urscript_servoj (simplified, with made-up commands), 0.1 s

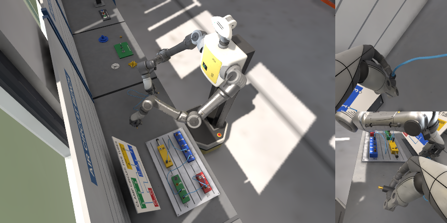R joints 32 36 -23 117 80 -86 3, 526 -106 167, -35 19 -92, 46 89 1, 2, tips 18 38 121, 19 63 124, 7 49 68, -11 47 60. L joints 47 14 -38 82 9 -83 32, 761 89 128, 6 23 -97, -98 19 -2, 0, tips 18 -40 122, 19 -65 124, 7 -48 67, -11 -46 60. Torso joints 793. Base. Camera 853 822 1406, -23 -49 -84, -91 42 0
right: servoj([0.5555, 0.6253, -0.4049, 2.0397, 1.4006, -1.4989, 0.0564])
right: rq_move(251)
right: set_thumb([0.018, 0.038, 0.121])
right: set_index([0.019, 0.063, 0.124])
right: set_middle([0.007, 0.049, 0.068])
right: set_ring([-0.011, 0.047, 0.060])
left: servoj([0.8178, 0.2435, -0.6557, 1.4260, 0.1525, -1.4496, 0.5528])
left: rq_move(255)
left: set_thumb([0.018, -0.040, 0.122])
left: set_index([0.019, -0.065, 0.124])
left: set_middle([0.007, -0.048, 0.067])
left: set_ring([-0.011, -0.046, 0.060])
set_torso([0.793])
set_base([0.000, 0.000, 0.0000])

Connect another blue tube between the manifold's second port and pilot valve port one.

right: servoj([0.6554, 0.5742, -0.5246, 2.0650, 1.2234, -1.4838, -0.0276])
right: rq_move(255)
right: set_thumb([0.017, 0.054, 0.115])
right: set_index([0.022, 0.048, 0.116])
left: servoj([0.7736, 0.2692, -0.5281, 1.5108, 0.1477, -1.5543, 0.7206])
left: set_thumb([0.021, -0.067, 0.108])
left: set_index([0.023, -0.040, 0.108])
left: set_middle([0.007, -0.048, 0.068])
set_torso([0.794])
set_base([0.000, 0.000, 0.0002])
